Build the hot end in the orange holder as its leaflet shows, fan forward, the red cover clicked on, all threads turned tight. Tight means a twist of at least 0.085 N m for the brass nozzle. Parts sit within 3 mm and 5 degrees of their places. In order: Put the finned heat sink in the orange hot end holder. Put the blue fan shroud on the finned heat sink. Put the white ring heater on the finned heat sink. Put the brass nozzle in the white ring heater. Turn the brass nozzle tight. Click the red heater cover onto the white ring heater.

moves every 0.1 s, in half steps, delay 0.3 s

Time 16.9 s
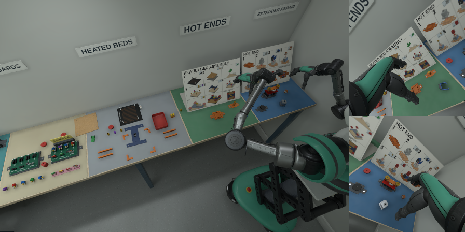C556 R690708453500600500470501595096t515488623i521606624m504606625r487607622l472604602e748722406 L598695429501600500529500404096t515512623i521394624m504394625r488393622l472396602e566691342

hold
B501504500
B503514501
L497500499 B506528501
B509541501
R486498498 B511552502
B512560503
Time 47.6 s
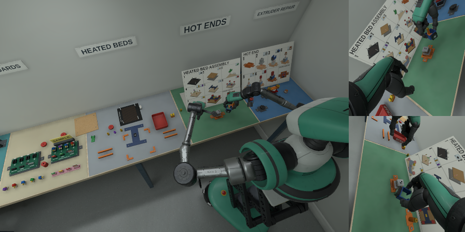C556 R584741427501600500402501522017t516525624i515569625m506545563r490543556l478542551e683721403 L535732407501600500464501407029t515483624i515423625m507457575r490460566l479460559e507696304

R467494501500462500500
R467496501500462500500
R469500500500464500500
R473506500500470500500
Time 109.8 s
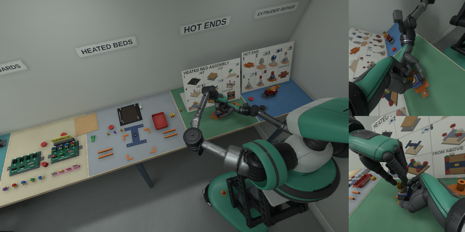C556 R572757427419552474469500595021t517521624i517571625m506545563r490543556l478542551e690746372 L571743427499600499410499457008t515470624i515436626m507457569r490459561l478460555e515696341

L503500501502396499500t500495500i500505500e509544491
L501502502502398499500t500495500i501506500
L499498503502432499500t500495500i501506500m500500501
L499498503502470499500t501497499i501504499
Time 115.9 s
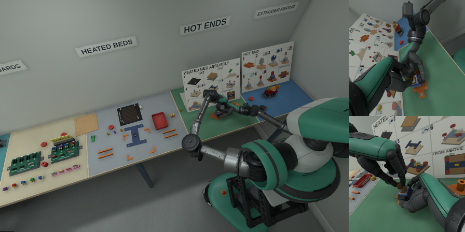C556 R572757427419553474469500595021t517522624i517571625m506545563r490543556l478542551e690746372 L571744427500600500408500461001t515465625i516442626m507456566r490460558l479460553e517702341

L500500500498618501500
L500500500499616503500t501482494i503516494
L502500499499586503500t500492498i501508498e560470552
L500500500499544503500t500501500i500500499m500501501r501501500
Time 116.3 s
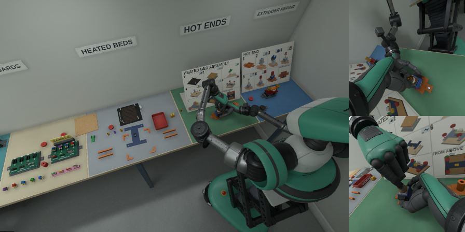C556 R572757427419553474469500595021t517522624i517571625m506545563r490543556l478542551e690746372 L571744427501600501414501550001t515465625i516442626m507455563r490459557l478459551e533698362

Lt500501500i500499500
Lt500501500i500499500
L500500500498468501500t500502500i500498500
L500500500498422501500t499504500i499497500
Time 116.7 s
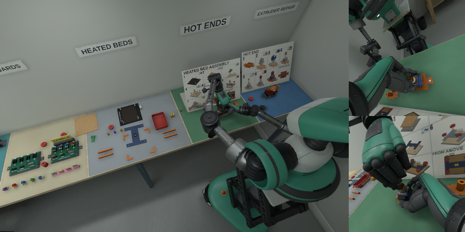C556 R572757427419552474469500595021t517522624i517571625m506545563r490543556l478542551e690746372 L571744427501600501439500579003t516467625i516441626m507456564r490459557l478459551e541694369

L498500501500392500500t499504499i499496499m500499503r499500503l500501504e420522431
L497500499500382500500t499502500m500500504r500501504l500501503
L498498501500382500500i500498500r500500507l500501506
L500500500502382499500t500499500m500502505r500500505
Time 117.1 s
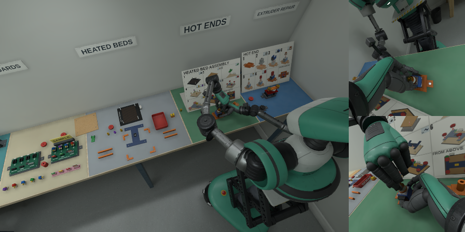C556 R572757427419552473469500595021t517521624i517571625m506545563r490543556l478542551e690746372 L571744427500600500411500546009t515470625i515438626m507456565r491460557l478459552e532697362

L501498502502382499500l501501504e437498411
L500498500502384499500m500501504r500500502l500500502
L500498500502390499500r500500502
L500500500502394499500m499500502l500500501
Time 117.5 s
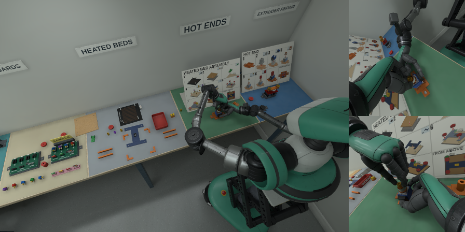C556 R572757427419552474469500595021t517522624i517571625m506545563r490543556l478542551e690746372 L571744427500600500406499466009t515470625i515436626m507457571r490460564l478461558e518699344

L502502499502396499500t500495500i500505500m499499502e497530472
L500502500502390499500t500494500i500506500e514552493
L500500500502400499500i501506500m500499501
L499496503503440501500t500495500i501504500
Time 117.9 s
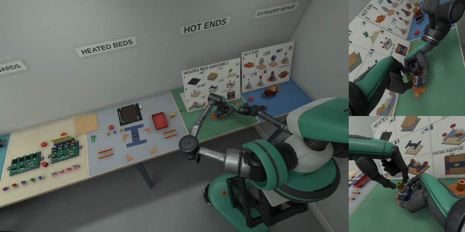C556 R572757427419552474469500595021t517522624i517571625m506545563r490543556l478542551e690746372 L571744427500600499455500411007t515469625i515437626m506457573r490460566l478461559e513699335

Lt501494498i501507498
Lt502487495i502513495m500500497r500500498l501500498
Lt503480492i503518492r500500497
Lm500500497l501500497
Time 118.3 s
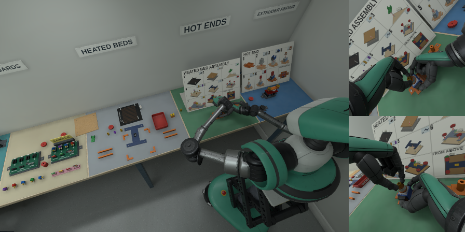C556 R572757427419552474469500595021t517522624i517571625m506545563r490543556l478542551e690746372 L571744427501600501499501400002t515466625i516441626m506457574r490460566l478461560e516704336

L500500500500516500500m500500497r500500497l501500497
L500500500498556501500m500500497r500500497
L500500500498590501500m500500497l500500498
L498500501499602498500i503518493m500500497r499500497l500500498
L501498502499604498500
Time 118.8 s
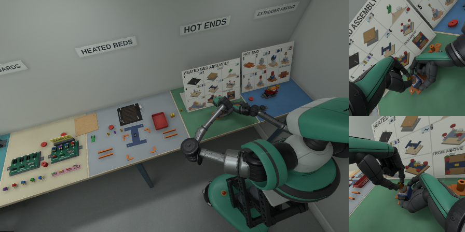C556 R572757427419552474469500595021t517521624i517571625m506545563r490543556l478542551e690746372 L571744427500600500491501400000t515465624i516442625m506456570r491460562l479461556e515704335

L501498502499606498500i502518493m500500497r500499497l500499498
L503498501500610500500
L502498499500610500500m500500497r500499498l500499498
L500498500499610498500
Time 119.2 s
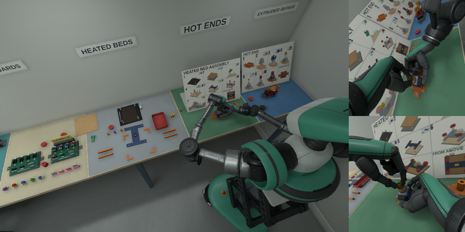C556 R572757427419553474469500595021t517522624i517571625m506545563r490543556l478542551e690746372 L571744427500600500435500424000t515465624i518442625m506456567r490460559l479461554e515702336

L502500499499610498500e559482585
L502500499500610500500m500499499r500499499l500499499
L500500500501610502500
L500500500498598501500t501487496i502512496
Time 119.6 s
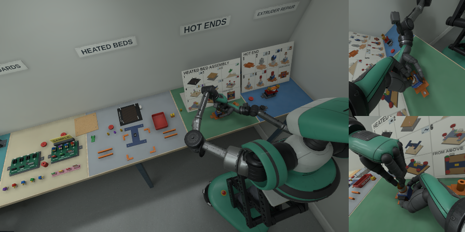C556 R572757427419553474469500595021t517522624i517571625m506545563r490543556l478542551e690746372 L571744427500600500400500490001t516465624i516442625m506456564r490459557l479460552e523703349

L500498500498560501500t500497499i500503499m500501500r500501500l500501500
L500500500499524503500t500501500i500499500r500501501l500501501
Lt499501500i500499500
L499500498501488502500t499502500i500498500e487496493
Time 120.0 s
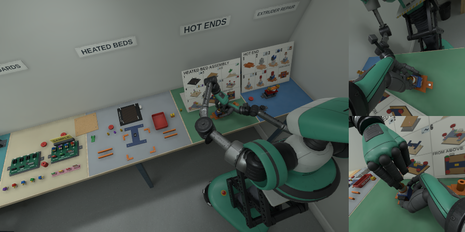C556 R572757427419552474469500595021t517521624i517571625m506545563r490543556l478542551e690746371 L571744427502600500424501565002t517465624i516442625m506455563r490458556l478459551e538697366

L500500500501448502500i500498500
L499500503500412500500t499503500i499497500
L498500501500394500500e425524424
L498500501500390500500i500498500m500500502r500500501l501500501
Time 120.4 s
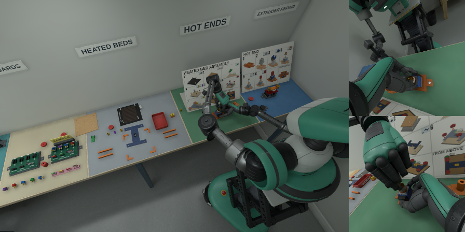C556 R572757427419552474469500595021t517522624i517571625m506545563r490543556l478542551e690746372 L571744427501600500425500567005t516468625i516440626m506456563r491459557l478460552e538697366

L500500500502388499500m500500505r500500504
L500498500502388499500i500499500m500502505l501501505
L500498500502390499500m500500507r500500506e450490424
L500500500502390499500l500501503
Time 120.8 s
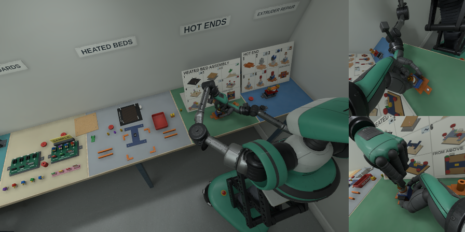C556 R572757427419552474469500595021t517522624i517571625m506545563r490543556l478542551e690746372 L571744427499600500400499506009t516470625i515438626m506456563r491459557l478460552e525701353

L500500500502394499500r499500504l500500502e478500453
L500502500502394499500m500500502l500500502
L501500502502392499500m500500502
L501500502502400499500m500500502r500500501l500500502
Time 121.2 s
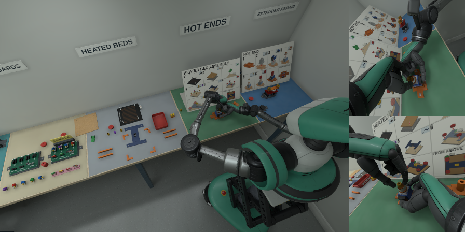C556 R572757427419552474469500595021t517522624i517571625m506545563r490543556l478542551e690746372 L571744427499600499425499434009t516471625i515436626m507457571r491460563l479461557e515700338

L501500502502436499500
hold
L498500501
hold
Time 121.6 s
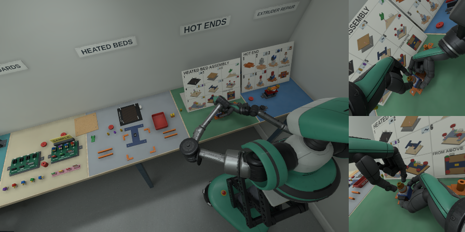C556 R572757427419552474469500595021t517522624i517571625m506545563r490543556l478542551e690746372 L571744427501600500494500400009t516471625i515436626m507457574r490460566l479461559e515703336

Lt499496500i500504500
Lt499494500i500506500
hold
Lt500494500i501506500
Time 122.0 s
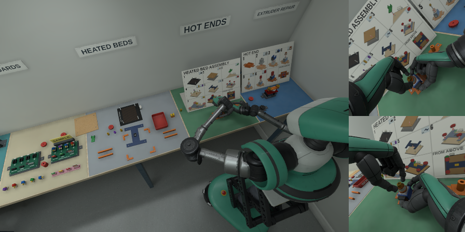C556 R572757427419552474469500595021t517522624i517571625m506545563r490543556l478542551e690746372 L571744427501600500499500400008t515470625i515437626m507457574r490460566l478461560e516703336

Lt501495499i501505499
Lt501488496i502511496m500500498r500500498l501500498
Lt502482493i503518493m500500497r500500497
Lt502480492i503519492m500500497l501500497
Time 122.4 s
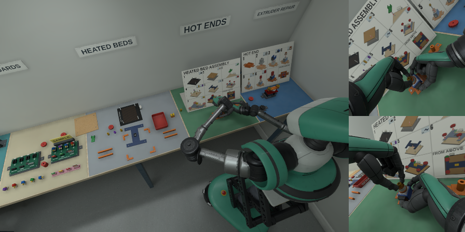C556 R572757427419552474469500595021t517522624i517571625m506545563r490543556l478542551e690746372 L571744427501600500499500400003t515466625i516441626m507457574r490460566l478461560e516703337

Lt502480492i503520492m500500497r500500497l501500497
Lt501483494i503517494m500500497r500500497
L498500501500508500500t501489496i502511496m500500497l500500498
L498500501500544500500t501490497i502509497m500500497r500500497l500500498
L498500501498582501500m500500497l500500498
